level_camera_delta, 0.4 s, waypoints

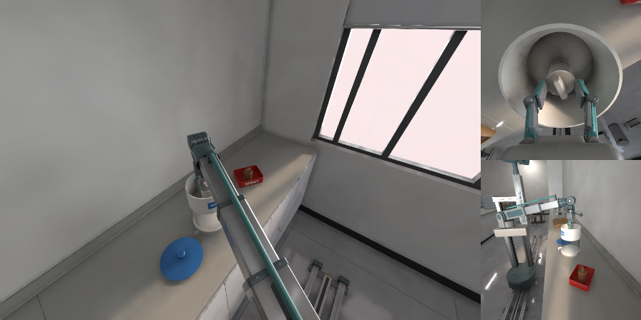R -153 581 566, 0 100 1, 95 -1 30, 51. Base. Camera 833, 0 61 79, 100 0 0

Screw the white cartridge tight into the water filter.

R500500500500500500461 B500500500
